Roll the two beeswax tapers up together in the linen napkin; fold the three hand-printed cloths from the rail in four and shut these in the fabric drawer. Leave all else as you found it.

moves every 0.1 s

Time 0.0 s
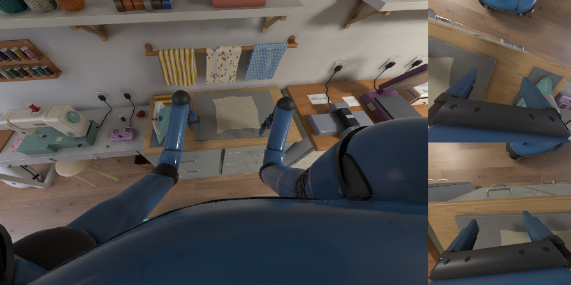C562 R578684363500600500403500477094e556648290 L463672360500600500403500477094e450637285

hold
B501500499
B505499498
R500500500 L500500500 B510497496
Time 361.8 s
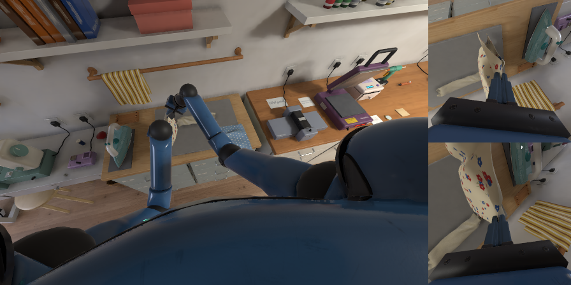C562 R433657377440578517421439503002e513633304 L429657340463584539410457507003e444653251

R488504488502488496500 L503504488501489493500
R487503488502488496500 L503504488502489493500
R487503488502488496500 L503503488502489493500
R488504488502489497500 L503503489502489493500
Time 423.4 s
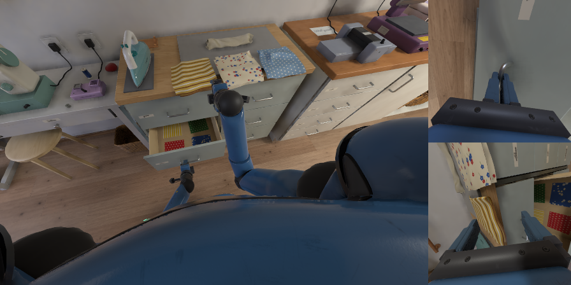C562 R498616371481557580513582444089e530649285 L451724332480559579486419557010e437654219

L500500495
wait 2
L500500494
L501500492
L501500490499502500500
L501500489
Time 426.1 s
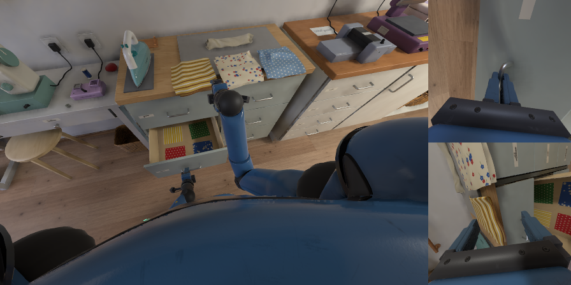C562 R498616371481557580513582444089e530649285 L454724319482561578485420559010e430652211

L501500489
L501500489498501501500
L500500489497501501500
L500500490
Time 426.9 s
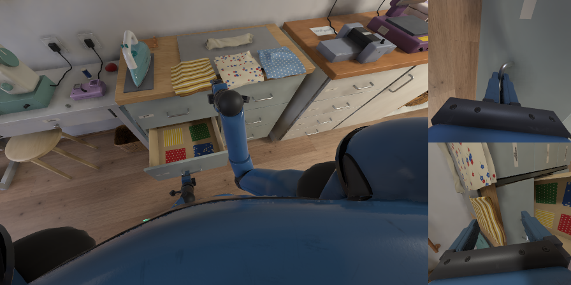C562 R498616371481557580513582444089e530649285 L455724314484564575485423562010e427651209

L500501489
L500501489497500501500
L500501489
L500501490497501501500
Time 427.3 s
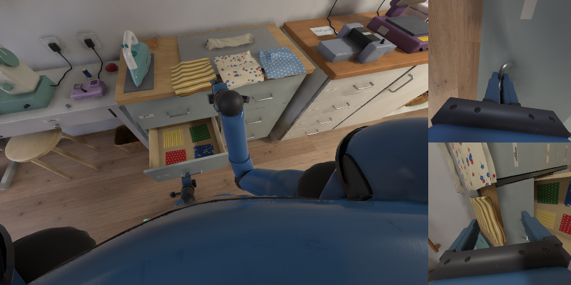C562 R498616371481557580513582444089e530649285 L456724311484566574484424564010e426650208

L500501490497501501500
L500501489497501501500
R500499500 L500501489497500501500
L500501489496500501500
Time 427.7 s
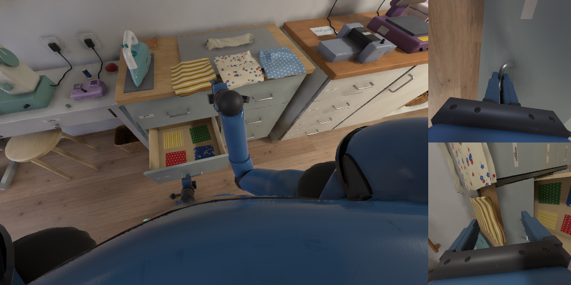C562 R498616371481557580513582444089e530649286 L457724309484567572484426565010e424650207

L500501489
L500501489497501501500
L500501490497501501500
L500501490497500501500
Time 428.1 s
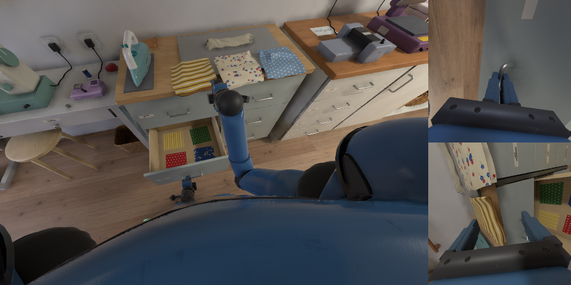C562 R498616371481557580513582444089e530649286 L457724306485569570483428567010e423649206

L500501489497500501500
L500501489496501501500
L499501490
L499501490497500501500
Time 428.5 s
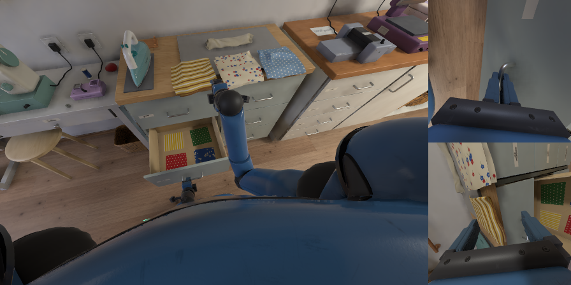C562 R498616371481557580513582444089e530649286 L458724304485571569483430569010e422649206

L500501489
L500501488497501501500
L500501489496501501500
L499501490
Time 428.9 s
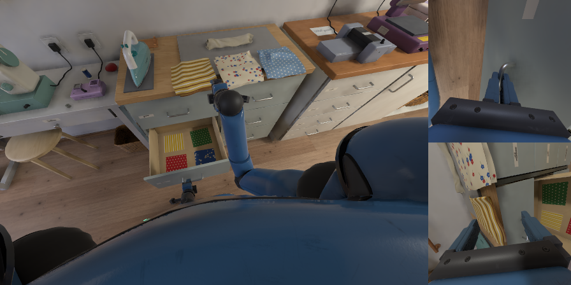C562 R498616371481557580513582444089e530649286 L458724301486573567482432571010e420648206

L499501490497500502500
L499501489497500502500
L499501489496501501500
L499501489
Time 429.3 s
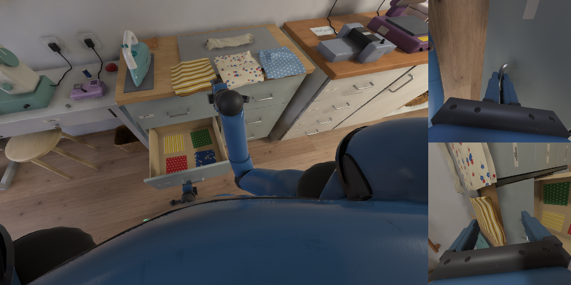C562 R498616371481557580513582444089e530649286 L459724298486575565482433572010e418648206

L500499500500500500500
hold
hold
hold
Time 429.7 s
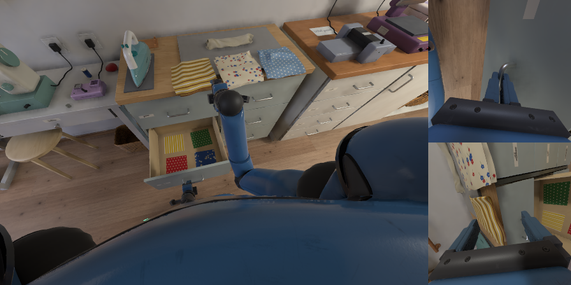C562 R498615371481557580513582444089e530649286 L459724299486575565482434573010e419648206

hold
hold
L500500499500500500520
hold
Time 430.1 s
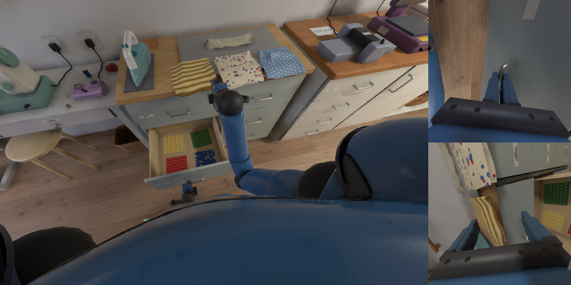C562 R498616371481557580513582444089e530649286 L459724299486575565482434572010e419648206

hold
hold
L500499500
hold
hold
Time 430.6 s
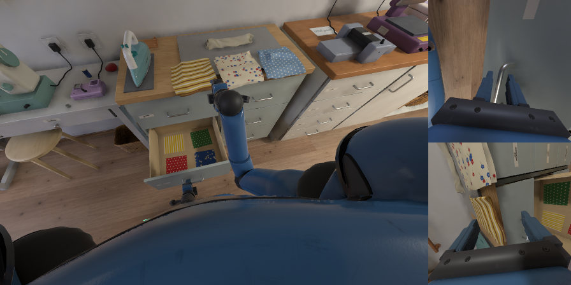C562 R498616371481557580513582444089e530649286 L459724299486575565482434572030e418648206

L501495496498500500500
L502487490496500501500
L503478487494500500500
L503471489492500499500
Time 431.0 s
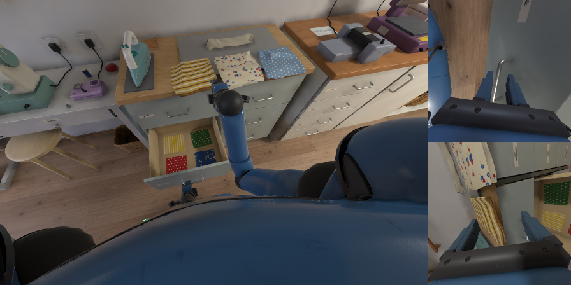C562 R498616371481557580513582444089e530649286 L460717294486579560482439577030e416647205

L502465492491500498500
L501460494491500498500
L501458498493500499500
L500457503
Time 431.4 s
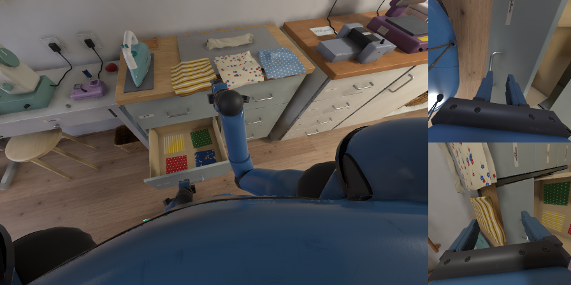C562 R498616371481557580513582444089e530649286 L460699292488586550481449584030e416646201

L499458509
L498459514501499500500
L498459518503499501500
L498461520504500501500
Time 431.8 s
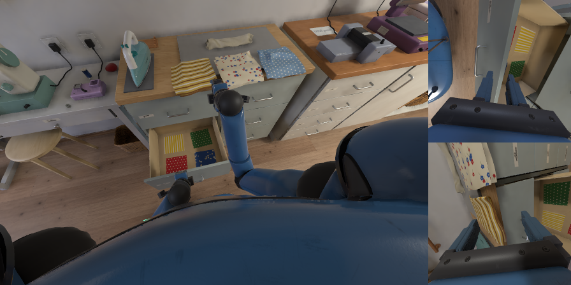C562 R498616371481557580513582444089e530649286 L460681299488584552481446582030e421648203

L499463523506500502500
L499464525508500502500
L499474519507500502500
hold
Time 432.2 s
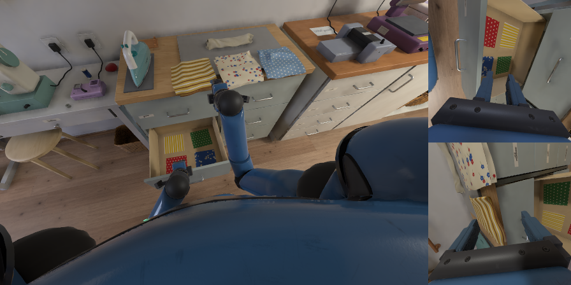C562 R498616371481557580513582444089e530649286 L459668307486579559482439577030e427651209

hold
L500500500
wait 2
L501500501
hold
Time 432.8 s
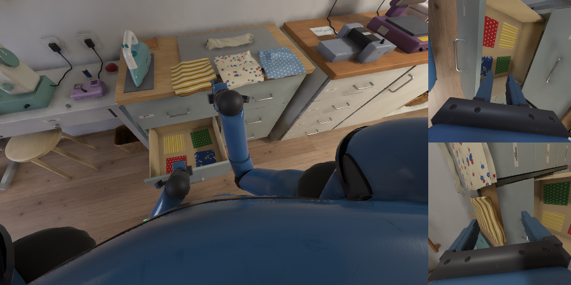C562 R498616371481557580513582444089e530649286 L459668308486579560482438577030e428651210

hold
L500485513504499500540
L499470527507499501540
L499466533509500502540
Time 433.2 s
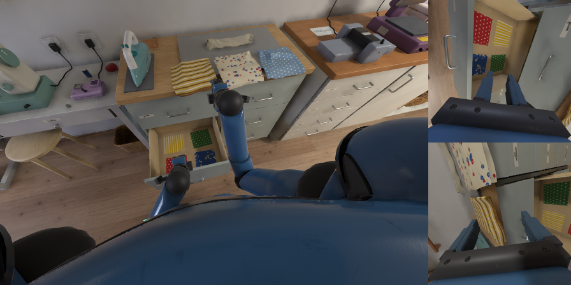C562 R498615371481557580513582444089e530649286 L459661314485575564482434573034e431653215

L500467535509500503540
L501468535509500503540
R500500500 L502470535510500502527
R500501503503500501500 L501470535511500502500
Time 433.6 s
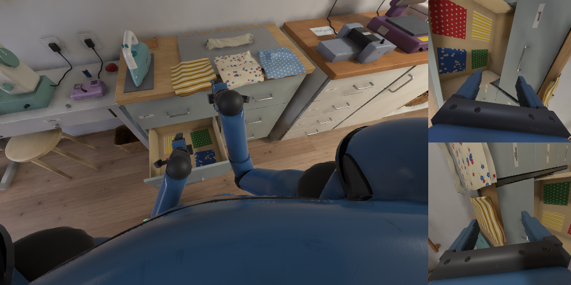C562 R498616371481557580513582444089e530649286 L460647329482565574485424563080e439655228

R499503506505500501500 L502470536512500503500
R499504509507500502500 L503470536512500503500
R499505511510499502500 L504470537513500503500
R499506513511499503500 L505471538514500503500
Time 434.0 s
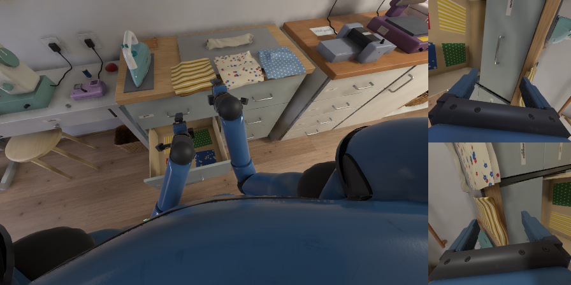C562 R497617375479548586511588454089e534651280 L461634346480549585488413548090e445655240

R499506514511500503500 L504474538513500503500
R499506513512500503500 L503479539513500503500
R499506513512499503500 L501484540513500503500
R499506511511499502500 L500489537511499503500
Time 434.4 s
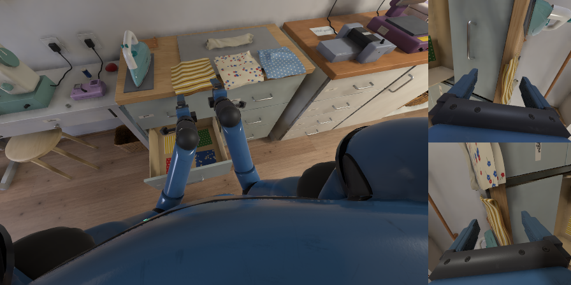C562 R497620381477531592507595470089e538653272 L462624364478531592493405530090e449653250

R499504509509500502500 L499492532509499502500
R499503507507500502500 L499496524507499502500
R499502505505499501500 L499498516505499501500
R500501502 L499499508
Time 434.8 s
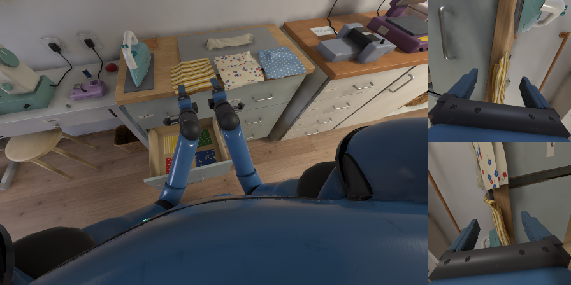C562 R496622384476521595505598480089e540654269 L462622374475521595495402520090e451651256

R500500500501500500500 L499500502
hold
R500500500
L500500500
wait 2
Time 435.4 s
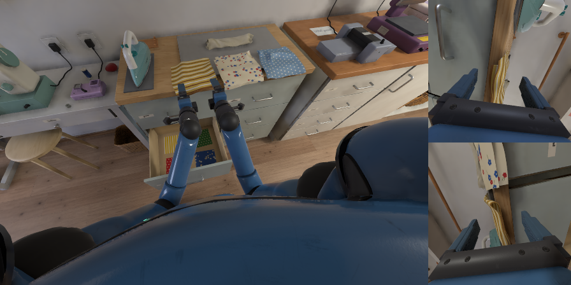C562 R496622385475519595505598482089e540654269 L461622376475519595495402519090e451651256

R500499501
hold
hold
hold
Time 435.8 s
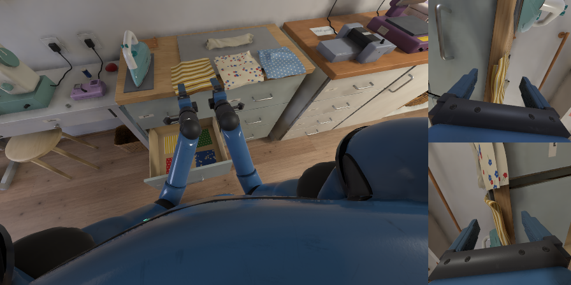C562 R496622385475519595505598482089e540654269 L461622376475520595495402519090e451651256

R500500503501500501500 L500500503501500500500
R499500507502500501500 L499500508502500501500
R498501512503500501500 L498501513503500501500
R497502516503500501500 L498501516504501501500
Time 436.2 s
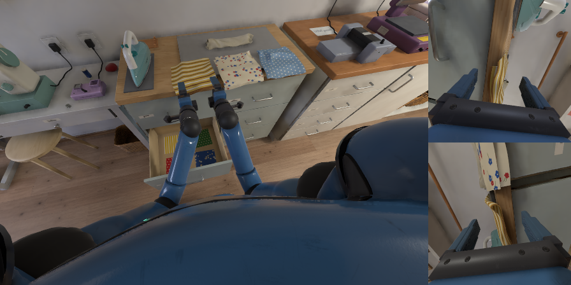C562 R495622389475516596504599485089e540654270 L461622380475516596496401515090e451651257

R497502517503500501500 L498501516504501501500
R497501515504500501500 L498501516504500501500
R498500511 L498501512
R499500507502500500500 L499500507502500500500
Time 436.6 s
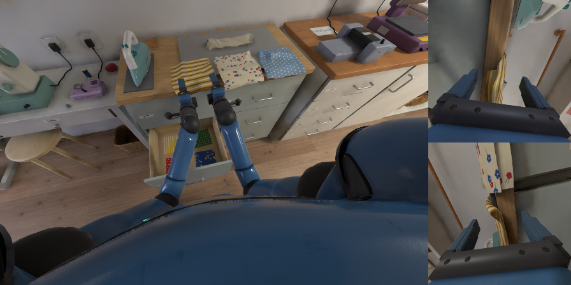C562 R494623395475512596503599489089e539653274 L460623386475511596497401511090e451650261

hold
L500500500
hold
R500500500
R500500500500500500460 L500500500500500500460
R500499501500500501460 L500499500500500501460
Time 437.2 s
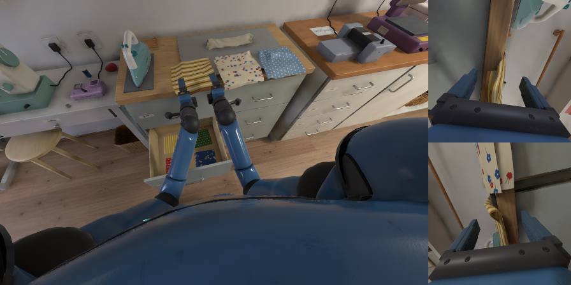C562 R494623396475510596503599490089e538653274 L460623387475510596497401510090e451650261

R500499501500500501460 L500499500499500501460
R500500500500500500460
R500500500500500500460 L500499500500500500460
R500499500500500500460 L500499499500499500460
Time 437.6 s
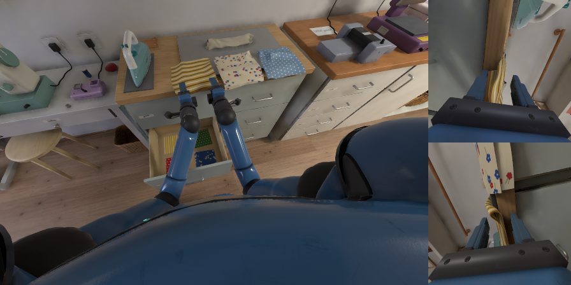C562 R494623396475510596502599490040e538653274 L460623387475511596498401511049e451649261

R500498499500499500460 L500499498500499500460
R500498499500498500467 L501498497500498500460
R500498499500497500500 L501498496500497500472
R500496500 L501498497
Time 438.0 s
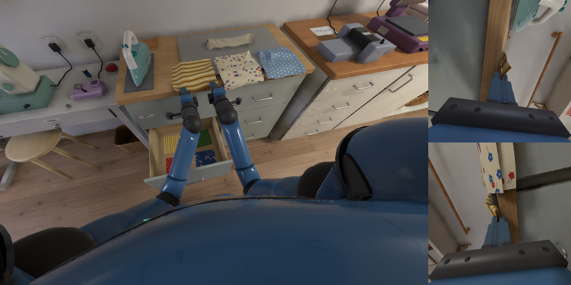C562 R494622396472510596502599490003e539653274 L460622386472511595498401510003e452649261

R500498500500499500500 L501499498
L500499499
hold
R501500499
hold
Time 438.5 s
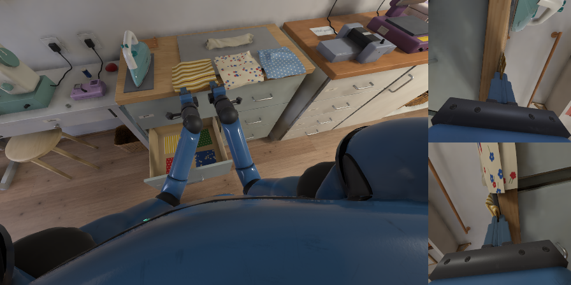C562 R494622396471510595502599490003e539653274 L460622385472511595498401510003e452649261

R500500500
hold
hold
R500493500500500499500 L500493500500499499500
R500485499 L500486499
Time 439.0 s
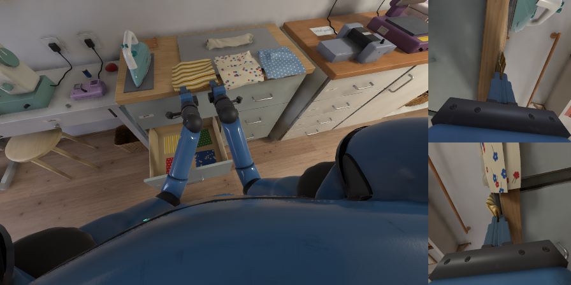C562 R494620396471511595503599490003e539653275 L460620385471511595497401510003e452649262

R500479498 L500479499
R500475498 L500475498
R500471498 L500471498501500500500
R500469497 L501470497
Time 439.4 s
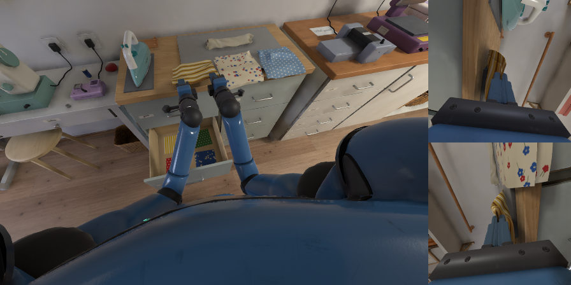C562 R494608395471511595503599490003e537651280 L460609384471510595497401510003e454647266

R501469496500501500500 L500469496500501500500
R501469495 L500469496
R500468494 L500468495
R499468493499501500500 L500468493
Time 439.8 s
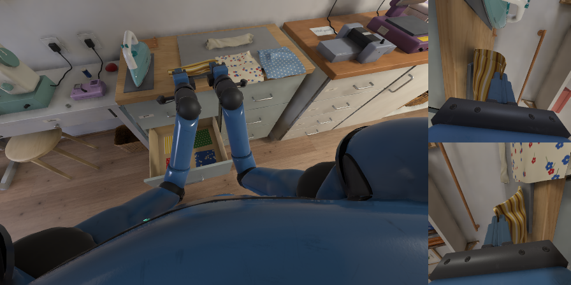C562 R495594392473511596503599489003e533649287 L460595382472511595497401510003e456644272

R499470491 L500470492499501500500
R500472489499501499500 L499471490
R500473486498501499500 L499473487498501499500
R499475482 L499475483498501499500
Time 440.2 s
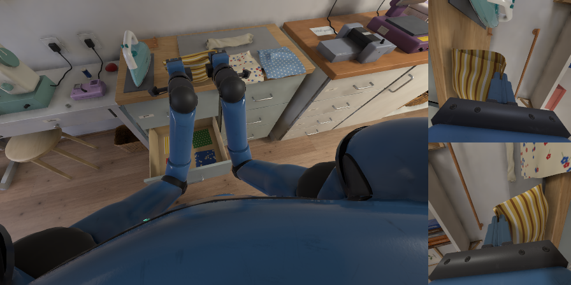C562 R495583388474513596504599487003e528644295 L460584378473513596496401512003e459641278

R497478478497501499500 L497478479497501499500
R496483475496501499500 L496483477496501499500
R493494476496501499500 L493494478496501499500
R491506478495501498500 L490506479495501499500
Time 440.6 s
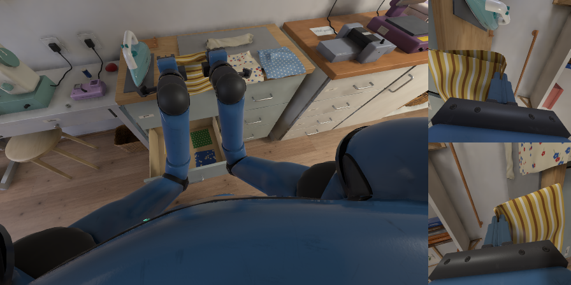C562 R492577376476519595505598481003e521641298 L457577367476519595495402518003e460639280

R488516480494501498500 L488517481494501498500
R486524481493501498500 L487524482493501498500
R486528482493501498500 L486528483493500498500
R488529484493501499500 L488529485493500498500
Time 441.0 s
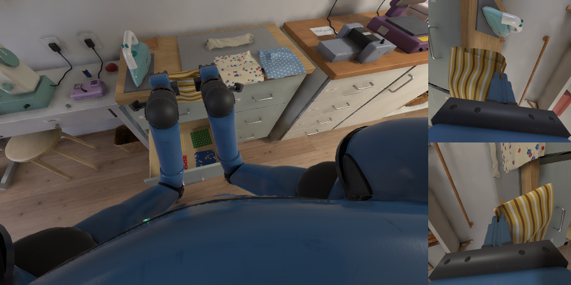C562 R486588368478529593507596472003e519644290 L452588359478529593492404528003e456643274

R490529487493500499500 L490529487492500499500
R492529489492500498500 L491528488492500499500
R493529490492500498500 L493529490492500498500
R492530490492500498500 L493530491492500498500
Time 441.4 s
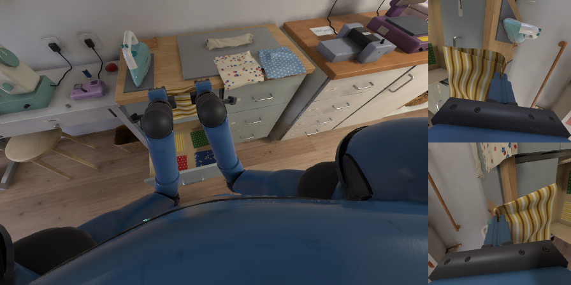C562 R483601363479540589509592461003e521647283 L448601354479540589490408539003e451648266

R493531491491500498500 L493531491492500498500
R494530492492500498500 L494530492492500498500
R497518495495500499500 L497518495495500498500
R499505498 L499505498
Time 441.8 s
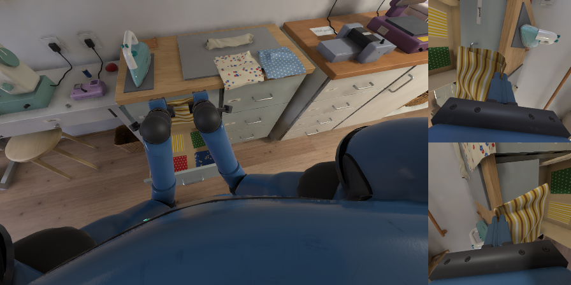C562 R481611360480549585511587453003e524649279 L446611352480548585488412547003e448650260

hold
hold
hold
L500500500
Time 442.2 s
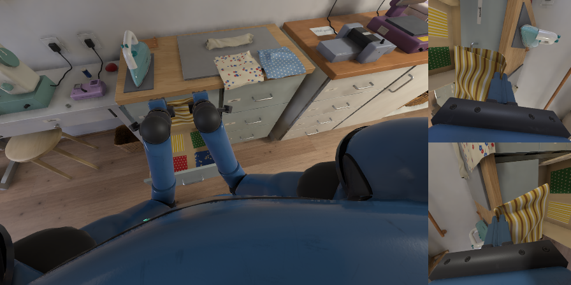C562 R481611360480549585511587452003e524649279 L446611351480549585488413547003e448650260

hold
R499505499498500499500 L499505499498500500500
R497518496495500498500 L497518496495500499500
R496529493492500498500 L496529494492500498500
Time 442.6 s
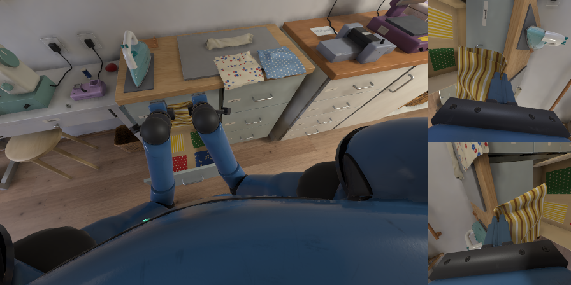C562 R480617359481554582513584448003e524650278 L445617350480553582487415551003e447651258

R496532492491500498500 L495532493491500498500
R495532493491500498500 L495532492491500498500
R495532493491499498500 L496532492491500498500
R496531493491500498500 L496531493491500498500
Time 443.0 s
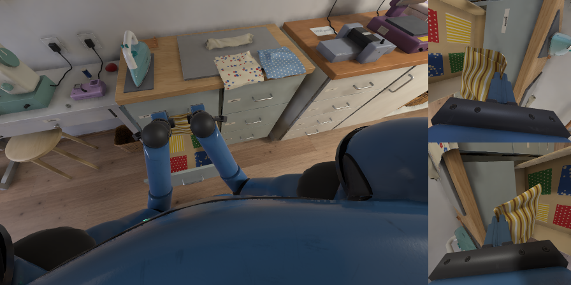C562 R478630356482563575515577438003e528651275 L443630348482563576485422561003e445653251

R496532493491500498500 L496531494491500498500
R496532494491500498500 L496532494490500498500
R497531494490500498500 L496532494490500498500
R497532494490500498500 L497532494491500498500
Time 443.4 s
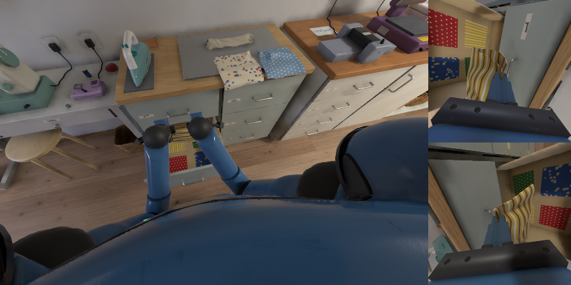C562 R476644353485574566517567428003e530652273 L441644345484574566483433572003e443654247

R498532494490500498500 L498532494491500497500
R498532494490500498500 L498531494490500497500
R499531495491500498500 L499531495490500498500
R500531495491500498500 L500532495490500498500
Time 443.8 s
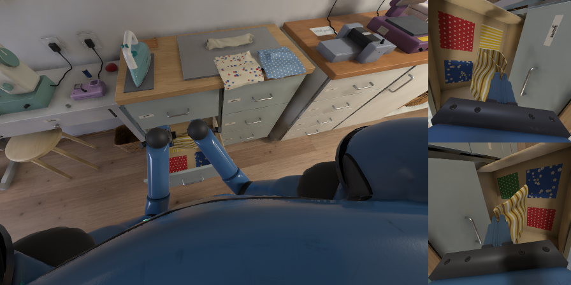C562 R475660351488584553519554418003e531652272 L441661342487584552480446582003e443654244

R501531495490499498500 L501532495490500498500
R501531495490499497500 L501531495491500498500
R501531496490500497500 L501531495491500497500
R501531496490500498500 L501531496490500497500
